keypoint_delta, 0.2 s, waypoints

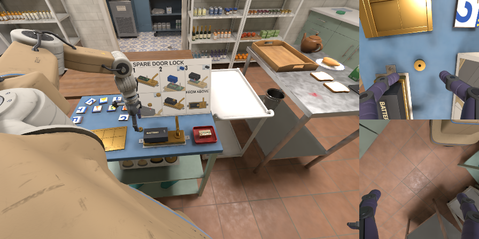R 568 531 6, 0 100 0, -74 0 67, 126, tips 0 -74 146, 0 74 147. L -205 554 477, 0 100 -1, -8 1 100, 68, tips 0 43 146, 0 -42 146. Base. Head 42 48. Camera 1477, 0 74 67, 100 0 0

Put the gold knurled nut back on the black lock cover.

R500500500 L500511499500499507501500498t500500500i500499500 B500500500
